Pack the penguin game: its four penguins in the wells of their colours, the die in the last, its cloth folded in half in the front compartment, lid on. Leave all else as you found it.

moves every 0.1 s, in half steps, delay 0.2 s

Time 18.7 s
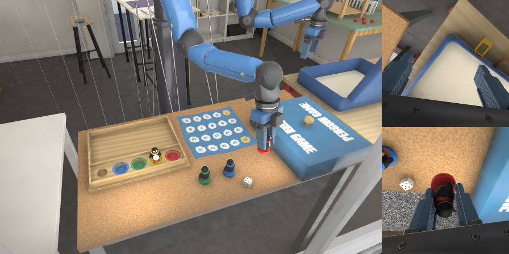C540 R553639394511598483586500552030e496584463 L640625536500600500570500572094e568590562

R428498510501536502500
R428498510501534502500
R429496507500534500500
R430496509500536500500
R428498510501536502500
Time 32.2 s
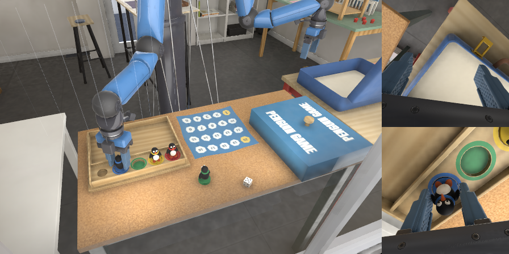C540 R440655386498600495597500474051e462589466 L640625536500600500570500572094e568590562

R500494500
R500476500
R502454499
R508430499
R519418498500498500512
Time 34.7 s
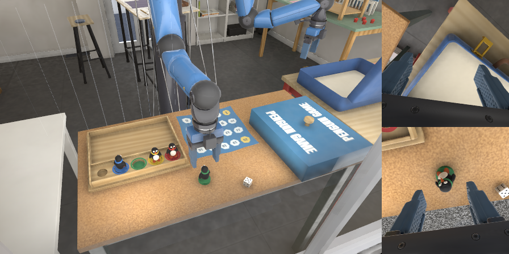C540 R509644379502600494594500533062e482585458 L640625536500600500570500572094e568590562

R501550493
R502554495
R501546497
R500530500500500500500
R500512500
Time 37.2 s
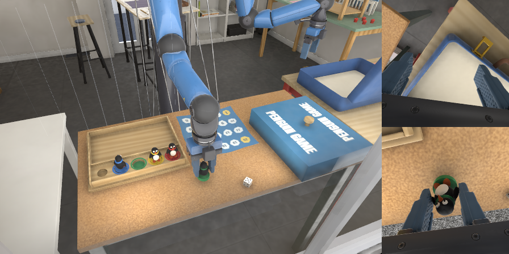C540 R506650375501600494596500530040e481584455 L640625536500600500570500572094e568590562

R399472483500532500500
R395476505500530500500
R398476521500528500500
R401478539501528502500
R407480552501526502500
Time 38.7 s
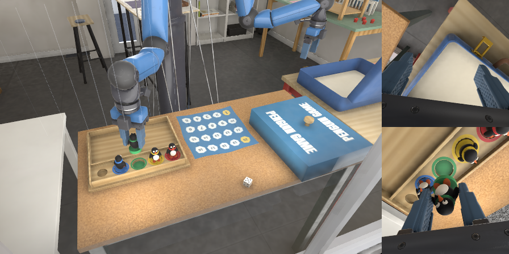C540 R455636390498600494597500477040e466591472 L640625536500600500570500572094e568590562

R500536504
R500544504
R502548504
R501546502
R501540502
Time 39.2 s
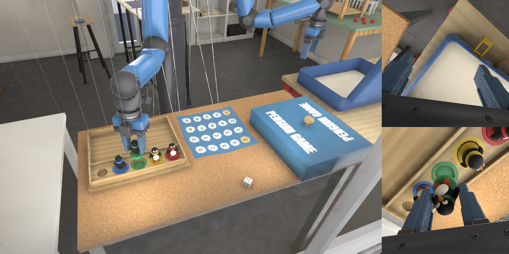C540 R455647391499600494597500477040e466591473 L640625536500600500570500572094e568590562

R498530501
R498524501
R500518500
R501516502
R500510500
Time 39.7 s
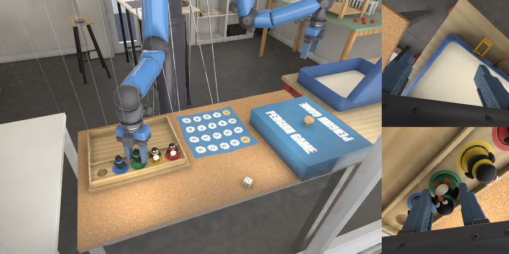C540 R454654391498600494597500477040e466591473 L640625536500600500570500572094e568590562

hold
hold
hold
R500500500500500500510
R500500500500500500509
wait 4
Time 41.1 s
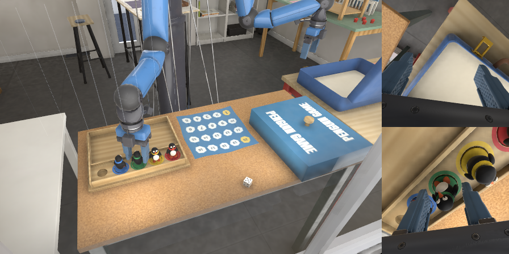C540 R455648391498600494597500477049e466591474 L640625536500600500570500572094e568590562

R554452489497480499500
R577478486497470497500
R591492484497466497500
R595498482497464499500
R595500482497466499500
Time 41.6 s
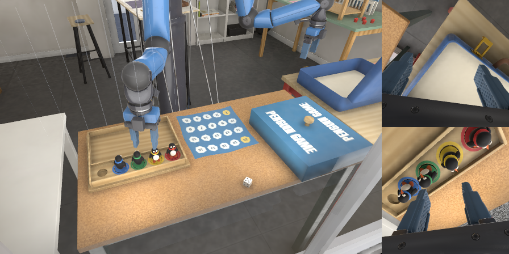C540 R469636388501600492600499493049e469591472 L640625536500600500570500572094e568590562

R593498483495466498500
R591498484494466496500
R593500483497466497500
R597504481497464497500
R598510483495466498500
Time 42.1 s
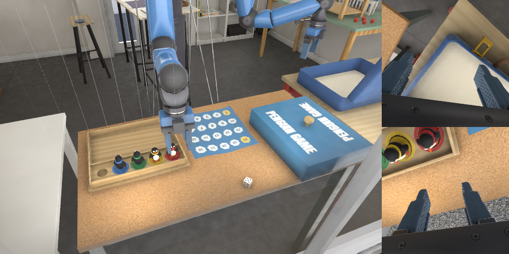C540 R495636384505599489596498526049e476589467 L640625536500600500570500572094e568590562

R596518484495468498500
R593522483497468497500
R589526485497466497500
R585530484494466496500
R583534485494468496500
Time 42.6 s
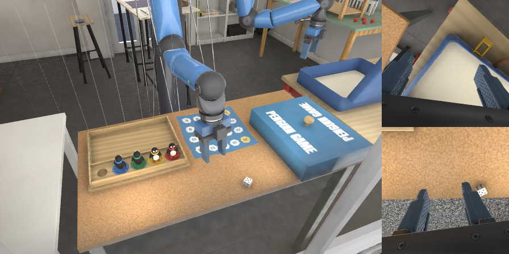C540 R522641379510599488583499556049e485585459 L640625536500600500570500572094e568590562

R573532487497472497500
R553524492497480499500
R531514495497488499500
R512506497
hold
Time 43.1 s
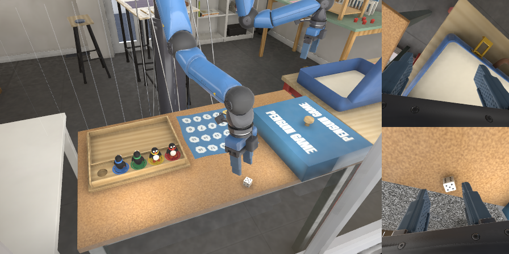C540 R541649376514598488566500575049e493580452 L640625536500600500570500572094e568590562

hold
hold
hold
R505514496500494500500
R511532491500488500500
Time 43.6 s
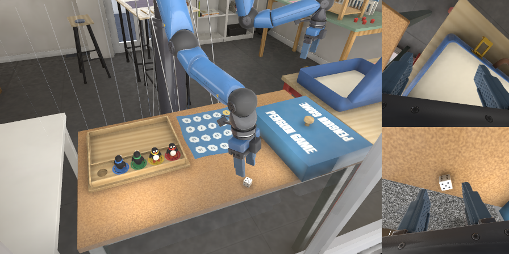C540 R541649376515598487565500576049e493580452 L640625536500600500570500572094e568590562

R510542489
R509544492500496500500
R507536495
R505524496
R502512499
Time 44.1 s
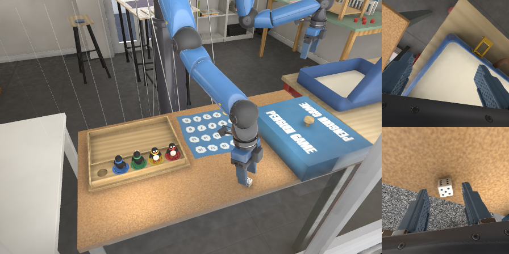C540 R544660374516598489560500580049e497575446 L640625536500600500570500572094e568590562

hold
hold
R500500500500500500460
R500500500500500500460
R500500500500500500460
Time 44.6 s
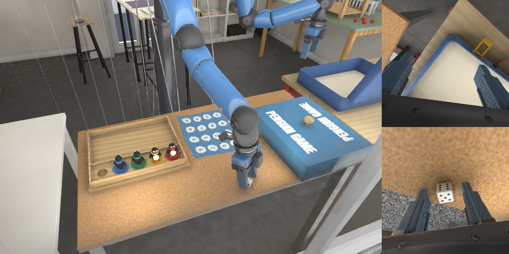C540 R544661374516598488560500580049e498574444 L640625536500600500570500572094e568590562

R498500501500500500460
R500498500500500500472
R500498500
hold
hold
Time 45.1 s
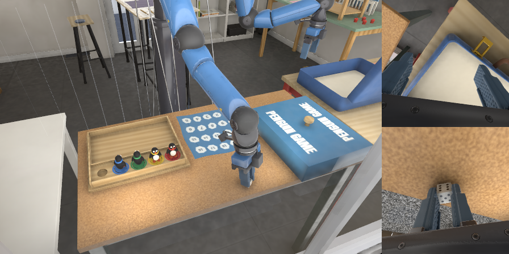C540 R544661374516598488560500580021e498574444 L640625536500600500570500572094e568590562

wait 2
R500474500
R500444500
R498420501
R498402501
R498394501
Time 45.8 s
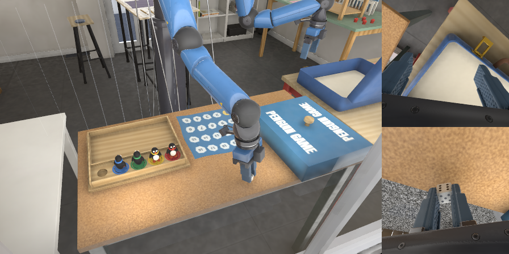C540 R544651374516598488560500580021e495577448 L640625536500600500570500572094e568590562

R492398501500502500500
R466420502500510500500
R436448504501522502500
R411474506501530502500
R397492508500536500500
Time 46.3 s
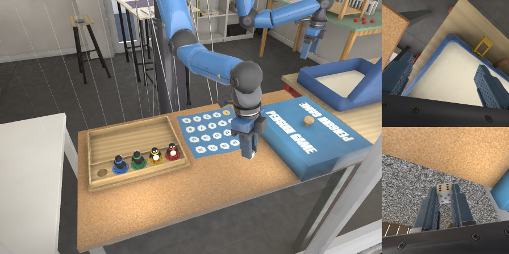C540 R535626374514598486569501572021e491581452 L640625536500600500570500572094e568590562

R390500509500536500500
R390500509501534502500
R395500509501534502500
R399502509500536500500
R399502509500536500500
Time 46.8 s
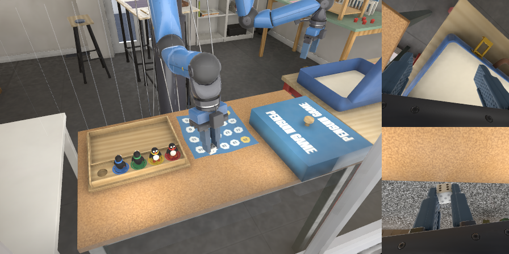C540 R505626377509598482589500546021e479587461 L640625536500600500570500572094e568590562

R397500508501536502500
R395500509501538502500
R393502510500536500500
R392508508500534500500
R393512510501536502500
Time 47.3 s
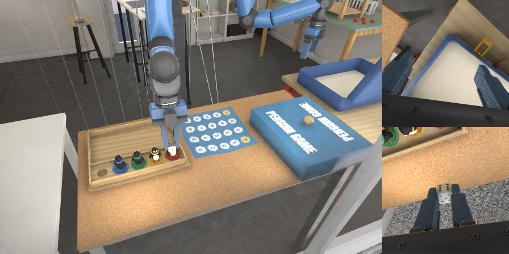C540 R479626379503598480599500516021e471590467 L640625536500600500570500572094e568590562

R396516511501536502500
R397518508499534503500
R397524508499536503500
R397528510500536500500
R402528510500534500500
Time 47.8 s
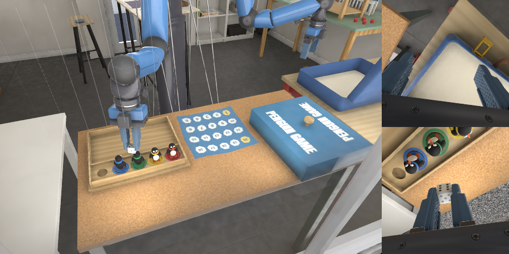C540 R450632381496598481598500481021e465590470 L640625536500600500570500572094e568590562

R408528510501532502500
R427524508501526502500
R450516505498518501500
R475508502
R494502501501502502500
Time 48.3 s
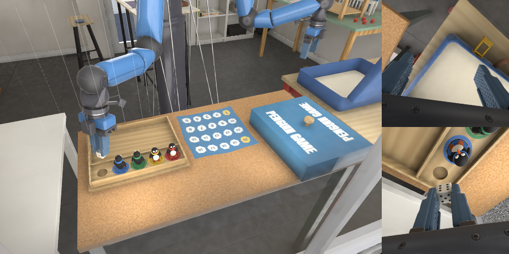C540 R428639383491598482590500456021e460589468 L640625536500600500570500572094e568590562

hold
hold
R500518496
R499538492
R498544490
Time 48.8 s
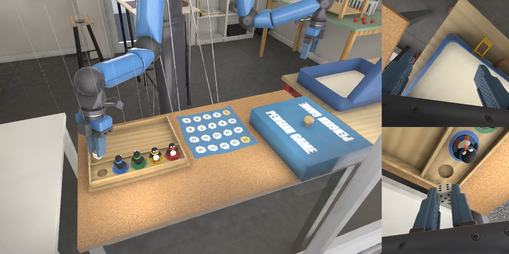C540 R427642383490598483589501455021e460589468 L640625536500600500570500572094e568590562

R499544492
R498544496
R500540500
R500530500
R500522500
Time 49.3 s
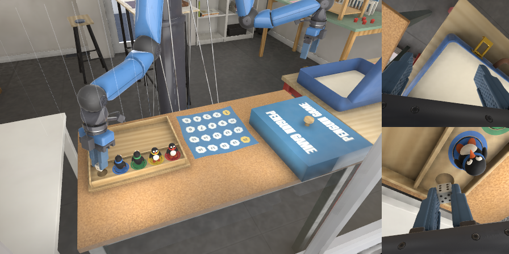C540 R426653381490598483589501455021e459589466 L640625536500600500570500572094e568590562

R500520500
R500518500
R501510502
hold
hold
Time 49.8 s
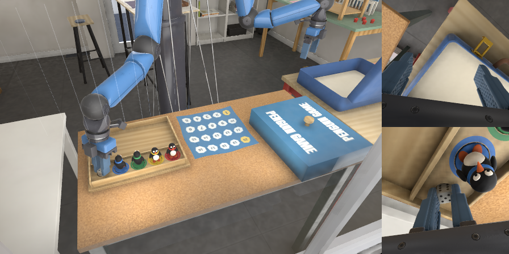C540 R427658381490598483589501455021e459589466 L640625536500600500570500572094e568590562

R500500500500500500510
R500500500500500500509
hold
hold
R500496500
R500480500
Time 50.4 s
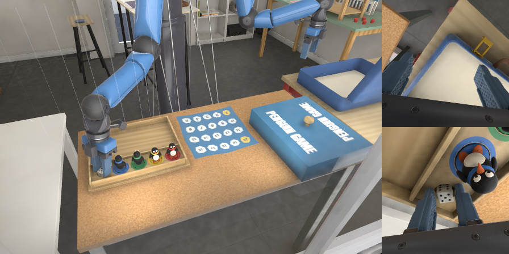C540 R427658381490598483589501455031e459589466 L640625536500600500570500572094e568590562

R500458500
R500436500
R500422500
R500418500
R500422500
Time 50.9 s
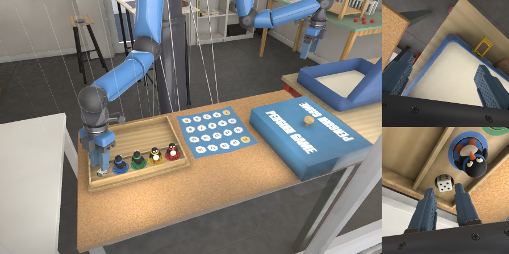C540 R427647381490598482589501455030e459589467 L640625536500600500570500572094e568590562

R498440501
R498462501
R500482500
hold
hold
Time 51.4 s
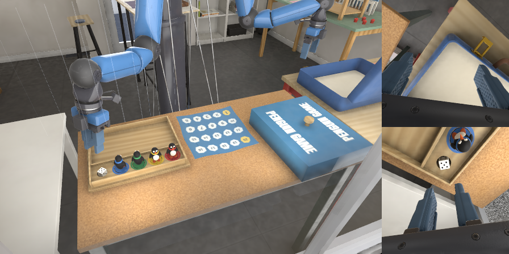C540 R427631381490598482589501455030e459588466 L640625536500600500570500572094e568590562

hold
R500498500 B500499498
B499499489
B498498478
B497496466
B496494456
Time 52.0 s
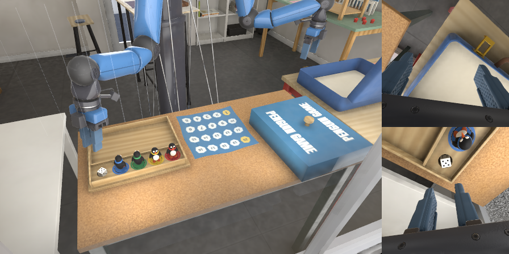C540 R421631384489598483588501452030e456588467 L639625531500600500572500569094e568590559

B496494446
B495493439
B494492432
B494492427
R498500501 B494492424
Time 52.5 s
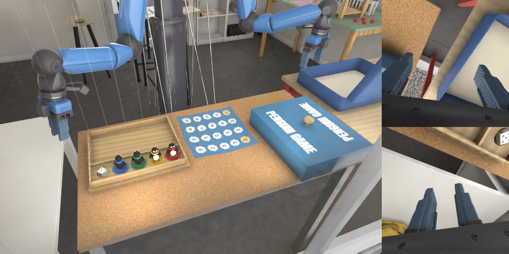C540 R383631402486598486576501435030e435588476 L628625499500600500585500552094e565590542

B493491424
B493491425
B494492428
B495493433
B495493439
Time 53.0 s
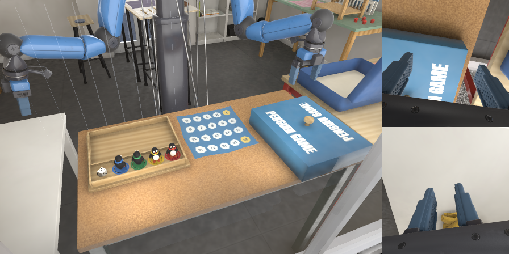C540 R344631435483598490556501417030e411588494 L606625465500600500596500528094e555590521

B496494447
B496495457
B497496467
B498497478
B500499490
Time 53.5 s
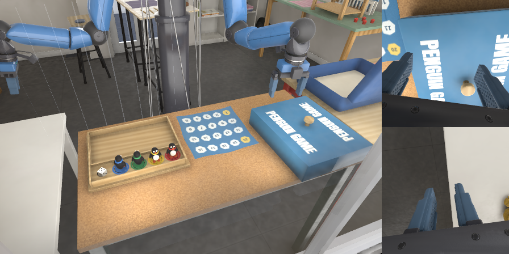C540 R320631467481598493538501408030e399588510 L583625443500600500600500508094e545590509

hold
hold
hold
hold
hold
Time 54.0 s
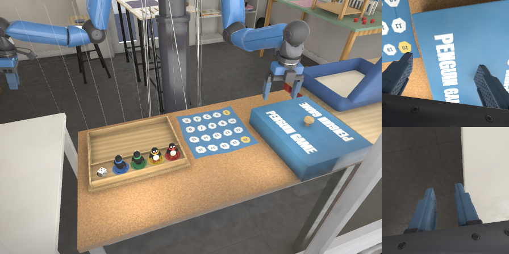C540 R318631471481598494535501406030e399588511 L580625440500600500600500505094e544590508

hold
hold
hold
R519500495500492500515 L495502502500508500460
R539500491502482501500 L487504505500518500460
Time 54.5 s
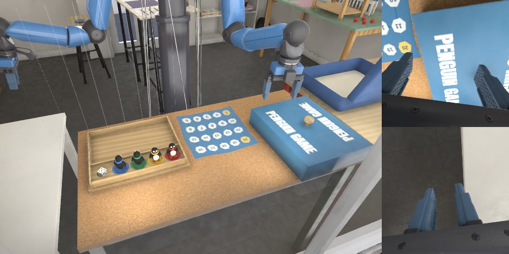C540 R318631472481598494535501406030e399588511 L579625441500600500600500505094e544590508

R555502489504472502500 L480508506500526500460
R565502485504466502500 L475510507500530500460
R571502483503464499500 L474510508500534500472
R573502484503464499500 L474510510500534500500
R573502484504464502500 L474510510500534500500
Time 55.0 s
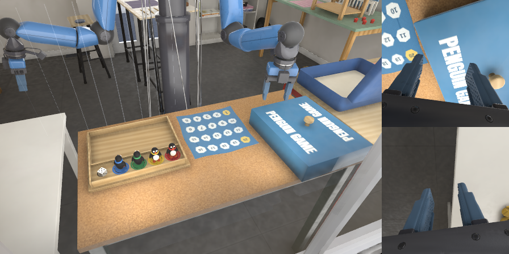C540 R331631468482598492556503417045e409591515 L575627442500600500599500484052e541591512

R573504484504464502500 L474512510500536500500
R573504484504464500500 L473510508500536500500
R573502482503464499500 L473510508500534500500
R573502482502464501500 L473510508500534500500
R574504484504464502500 L472512510499534502500
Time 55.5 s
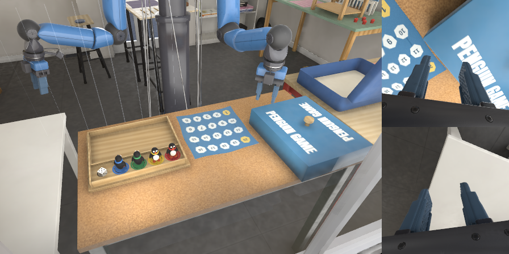C540 R352632464484598490581507441045e421593521 L567630444501600500588499452045e538592516

R574502484504464500500 L474510510499534502500
R573502484503464499500 L474510508500534500500
R573504484503464499500 L473510508500534500500
R573504484503464499500 L473510508500534500500
R573502482503464499500 L473510508500534500500
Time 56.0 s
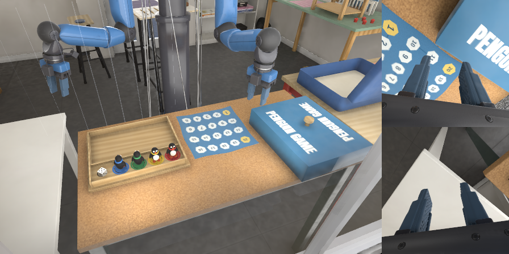C540 R372633459487598488596509473045e428593529 L560633447500600500567500426045e536593521

R573502484504464502500 L474510508500534500500
R574502484504464502500 L474510508500534500500
R574502484503464499500 L476510509500532500500
R573502484503464499500 L482506507500524500500
R573502484503464499500 L488504503500516500500
